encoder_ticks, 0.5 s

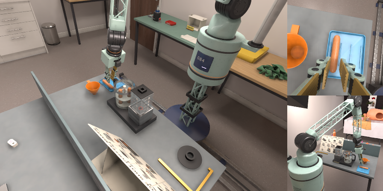R joints 23 58 114 95 -14 -31, 659 -364 88, 0 -27 -96, -100 -4 1, 25. Torso joints 344. Camera 1118 428 767, -53 -52 -68, -75 66 7
2315,2713,3344,3128,1885,1690,25,344

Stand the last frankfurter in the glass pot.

2314,2726,3341,3063,1884,1753,26,344
